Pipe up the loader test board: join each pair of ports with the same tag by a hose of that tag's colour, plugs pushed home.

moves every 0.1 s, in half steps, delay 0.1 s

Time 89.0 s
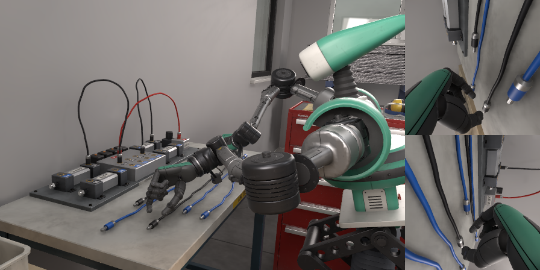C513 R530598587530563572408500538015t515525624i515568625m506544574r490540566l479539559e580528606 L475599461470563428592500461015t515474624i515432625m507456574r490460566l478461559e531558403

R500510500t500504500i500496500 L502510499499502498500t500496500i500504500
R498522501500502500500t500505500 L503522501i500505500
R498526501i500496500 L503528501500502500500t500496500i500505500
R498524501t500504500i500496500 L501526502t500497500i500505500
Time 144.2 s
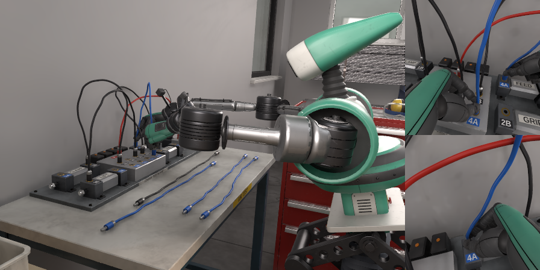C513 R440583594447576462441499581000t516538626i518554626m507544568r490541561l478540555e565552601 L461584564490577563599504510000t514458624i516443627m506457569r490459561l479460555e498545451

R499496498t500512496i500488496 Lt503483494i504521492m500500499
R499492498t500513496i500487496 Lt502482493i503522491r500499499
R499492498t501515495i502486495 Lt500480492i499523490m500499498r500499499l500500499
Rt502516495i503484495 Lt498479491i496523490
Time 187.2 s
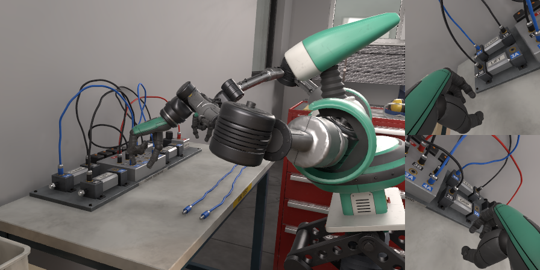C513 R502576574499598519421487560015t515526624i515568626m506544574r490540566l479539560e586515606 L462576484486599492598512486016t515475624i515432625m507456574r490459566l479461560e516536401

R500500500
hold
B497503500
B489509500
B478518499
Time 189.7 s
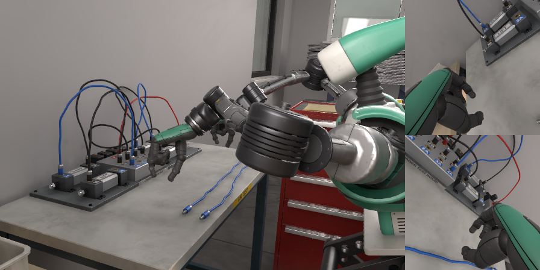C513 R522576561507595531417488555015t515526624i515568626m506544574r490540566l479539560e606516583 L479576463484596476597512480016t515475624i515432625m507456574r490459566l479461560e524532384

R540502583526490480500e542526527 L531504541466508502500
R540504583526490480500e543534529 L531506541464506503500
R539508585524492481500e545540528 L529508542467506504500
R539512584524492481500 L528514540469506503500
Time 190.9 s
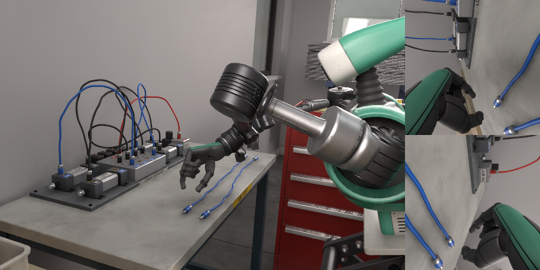C513 R546594611528564571407500537015t515526624i515568626m506544574r490540566l479539560e634542595 L496595484472564428593501464016t515475624i515432625m507456574r490459566l479461560e517523434

R501530508 L500532504496502500500
R499520503502500499500e494514501 L498520501
L500510500
R500502500
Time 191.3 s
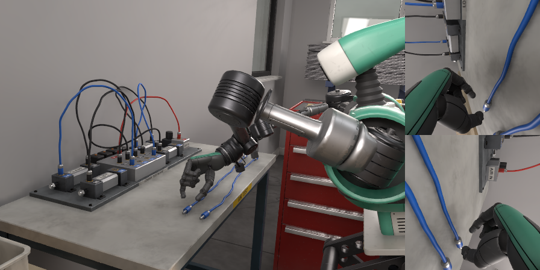C513 R546598612529563572407500537015t515526624i515568626m506544574r490540566l479539560e633544595 L496599484472563428593500463016t515475624i515432625m507456574r490459566l479461560e517526436

hold
hold
R503512501500498500500t500502500i500497500 L499510498498504501500t500498500i500502500
R505524502t500504500i500494500 L501524497498506501500t500496500i500504500
R505528502 L502528499500506500500t500496500
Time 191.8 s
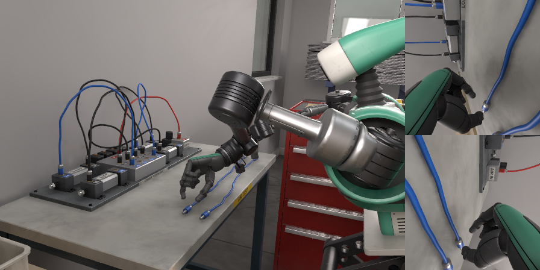C513 R547601612528563572407500536013t515527624i515566626m506544574r490540566l479539560e633545595 L496602484470562428592500461013t515473624i515433625m507456574r490459566l479461560e516527437

R503526501t500504500i500494500 L500526500t500496500i500504500
R500520500t500504500i501494500 L499520498501502502500t500496500i500504500
R500512500i501494500 L499514498i500504500
R502510499500500500500t500504500i501494500 Lt500496500i500504500
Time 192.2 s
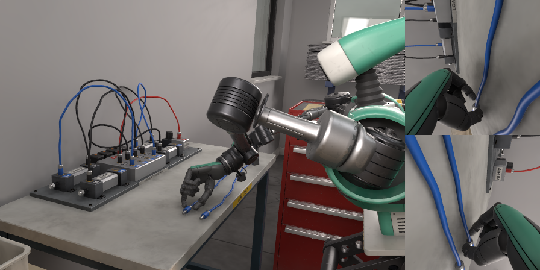C513 R547604612528563573407499536005t515532624i515560626m506544574r490540566l479539560e632546595 L496605484468563429591501459007t514469624i515437625m507456574r490459566l479461560e516530437

Rt500504500i501493499 Lt501496500i501505500
Rt500504500i501491499 Lt501496500i501506500
Rt500504500 Lt501496500i501507500
Rt500504500 L502508499t501496500i501508499
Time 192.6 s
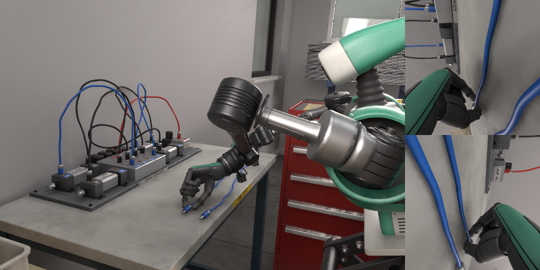C513 R546604612527562573407499536000t515535624i516558627m506544574r490540566l479539560e632546595 L496605484467562429591502459003t514466624i515439626m507456574r490459566l479461560e516530438

R503508501t500504500i501491498 L501506497t500496500i501509499
R502502499497502499500t500504500i502490497 L501502497501500497500t500496500i501510498
R502494499497502503500t500505500 L501492497504498498500t500499500i501508499
R499480498495504509500t500505500 L497478499510496502500t501493498i502513496m500500499r500500499l500500499e503480488
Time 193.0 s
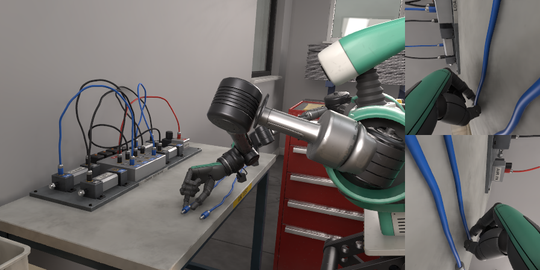C513 R546604612527563573407498537000t515539625i516556627m506544574r490540566l479539560e633546595 L496605484468563430591502460000t515463625i516443627m507456574r490459566l479461560e516530437

R495464498494506516500t501507498i502488497r500500499 L493462499515494509500t501491497i502512496m500500497r500500498l500499498e503478481
R488452499495510524500t502517493i504477491m500500497r500500497l500500498 L488452497521494513500r500500497l500500498e503476472
R483452496493512529500t503526487i506467485 L482450495524492516500m500500497r500500497l500500498
R479450496492512532500t503529486i507467483m500500497r500500497l501500497 L478448494528490518500m500500497l500500498
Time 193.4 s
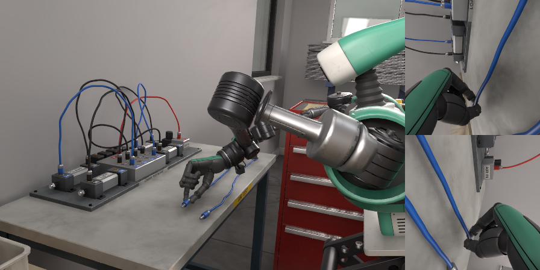C513 R544595611520570568411484543000t515539625i516555626m506544572r490540564l479539558e635545595 L493596484465570438592515465000t515462624i516444626m507456571r490460563l479461558e517524431

R478454494492512532500i507467483m500500497r500500497l501501497 L475452493530490518500r500499498
R476454495493514534500t503530486i507467483m500500497r500500497 L473452494530490518500m500500498l501499498
R475458493493514534500t503531485m500500497r500500497l500500498 L472454495530488518500
R473462494490514533500i507466482m500500497r500500497l500500498 L472460495529486516500
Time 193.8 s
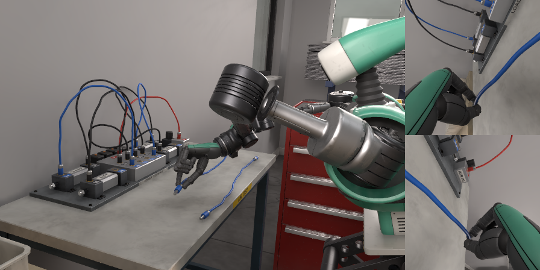C513 R539587610510577563420468552000t515539625i516554626m506544569r490540561l479540555e634544595 L488587484460577450592532476000t515462624i516444626m507456569r490459561l479460556e517522423

R471464493490516533500m500500497l500500498 L469464494529484516500e504490479
R469470494489518531500t503532484i507465481m500500497r500501497l500501498 L465468494531484515500
R468474492489518531500m500500497l500501498e469482498 L463472494530482513500
R466474491489518531500e466484497 L463474494530482513500
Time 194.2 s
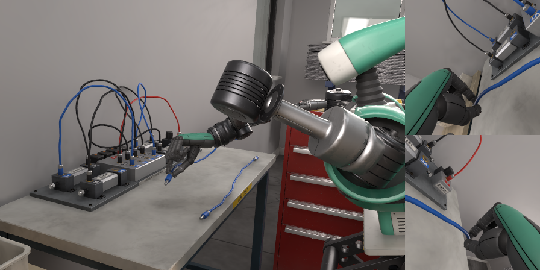C513 R531579608496583555439454565000t515539625i516554626m506544565r490541558l479540553e629541595 L479579483457583465589546499000t515462624i516444626m507456569r490459561l479460555e517521419

R466472493489520529500m500501498r500501499l500501499 L465474494530482513500
R467476490486518528500l500501499 L466476493529482511500
R470476487486516528500r499501499 L466478493530482509500
R472482482483516527500r499501499 L471480493533484505500
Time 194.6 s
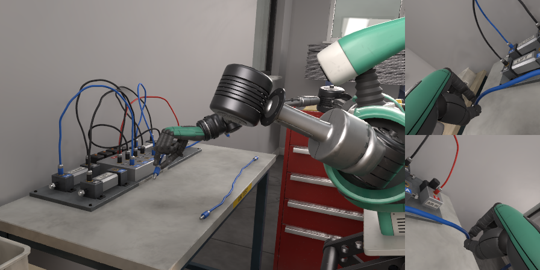C513 R524574606486586549457450575000t515539625i516554626m506545563r490541557l478541551e621540594 L472575482454586476584550519000t515462625i516444626m507456569r490459561l479460555e517523415

R471484480479516527500 L473482492535486504500
R473484477476512526500r500502499 L473484492536488502500e501506473
R474486476475512524500 L474486492535488500500
R475488474474512525500 L477486493534488498500
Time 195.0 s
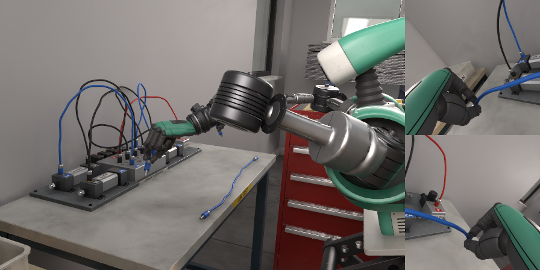C513 R517571601472589536477458588000t515539625i516554626m506545563r490543556l478541551e616539593 L465570482454589497580542543000t515462625i516445626m507456569r490459561l479460555e517525409

R475490474475512524500 L477490493534490498500
R471488469477508521500 L477488493533496496500
R469490463478506519500 L478490494530502493500
R467492455480502515500e472490490 L481492495525512491500
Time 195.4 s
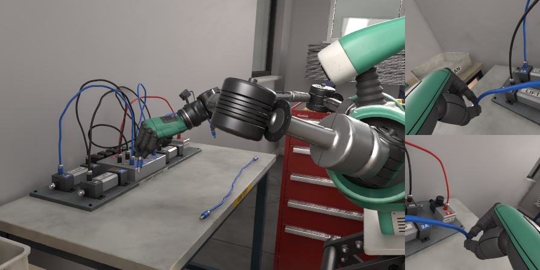C513 R511569595460589523489470595000t515539625i516554626m506545563r490543556l478541551e611539592 L461569481457589515579529554000t515462625i516445626m507456569r490459561l479460555e517528402

R468494451483500512500 L483494496519520489500
R463494446484498509500 L485494500517526488500
R462496442484496507500 L486494502516530486500e512510458
R462496442485494505500 L485496500514532487500e514510461
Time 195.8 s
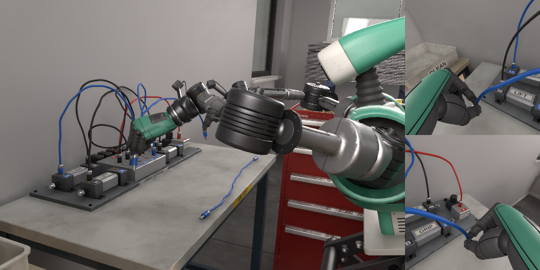C513 R503568583453587512491482598000t515539625i516554626m506545563r490543556l478541551e604538589 L458568482469589533589515544000t515462625i516445626m507456569r490459561l479460555e519531393

R462494442485494505500 L486496502514532487500e511512465
R457498442485498505500 L481500512513532485500e505514482
R447496444486502504500 L474498526513530485500e496510502
R436496449488506503500 L470498546511526486500m500500501l500500501e486504528
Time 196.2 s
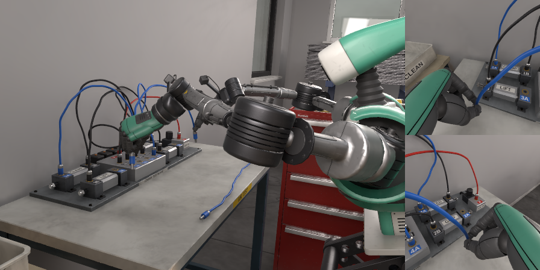C513 R492567569449586500489494599000t515539625i516554626m506545563r490543556l478541551e593537584 L454567485491587548598500520000t515462625i516445626m507456569r490459561l479460555e520533389

R428498451489510500500 L465502565511526486500r500500501e477504552
R420496452488516499500 L460504583510524489500
R415500456490518498500 L457508591509520490500
R419506464495516502500 L457516586511516495500
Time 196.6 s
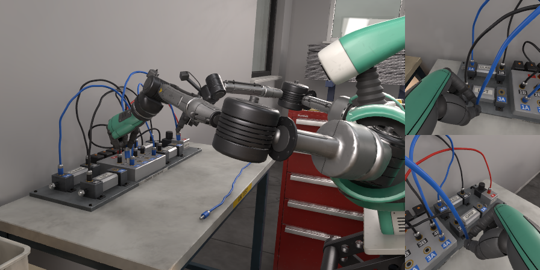C513 R477567559450587498498502600000t515539625i516554626m506545563r490543556l478541551e575537569 L447568500506584554599490503000t515462624i516444626m507456570r490459562l479460556e515535405

R424510472499512512500t504532484 L459518577514514503500
R437518482504508518500 L465522559516508512500
R450524489507504521500 L470528546518504516500
R463526496506502519500 L476530530515500515500
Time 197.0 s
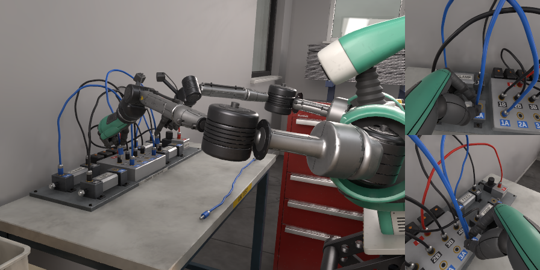C513 R461570554443582501506502600000t515539625i516554626m506545563r490543556l478541551e566540556 L439572515509578562600493493000t515462624i516444626m507456570r490459562l479460556e512541416

R474526500505500515500e494512492 L484528518512498512500e497516503
R486520502504500509500 L491522510508498508500e498508501
R496512500 L498514505502500505500
R500506500501500502500 L501506502501500502500r500500499
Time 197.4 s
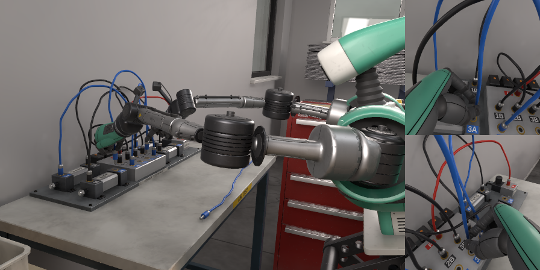C513 R456575554436577505507500600000t515539625i516554626m506545563r490543556l478541551e565542555 L435577519504573568600501493000t515462624i516444626m507456570r490459562l479460556e512544417

L500500500m500500499l500500499
hold
hold
hold
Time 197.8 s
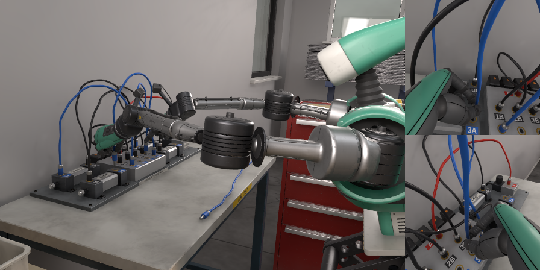C513 R456575554436576505507499600000t515539625i516554626m506545563r490543556l478541551e565543555 L435578520504573568600501493000t515462624i516444626m507456569r490459561l478460555e512544418

hold
hold
hold
hold
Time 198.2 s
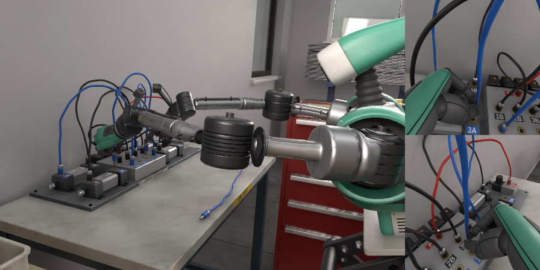C513 R456575554436577505506499600000t515539625i516554626m506545563r490543556l478541551e565543555 L435578520504573568600501493000t515462624i516444626m507456569r490459561l478460555e512544418

hold
hold
hold
hold
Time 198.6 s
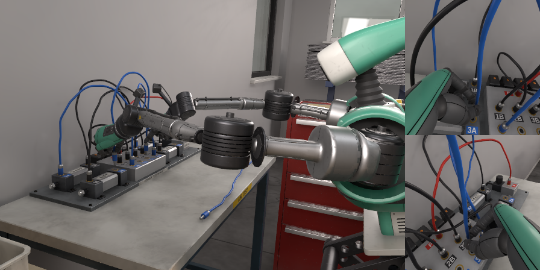C513 R456575554436577505506499600000t515539625i516554626m506545563r490543556l478541551e565543555 L435578520504573568600501493000t515462624i516444626m507456569r490459561l478460555e512544418

hold
hold
hold
hold
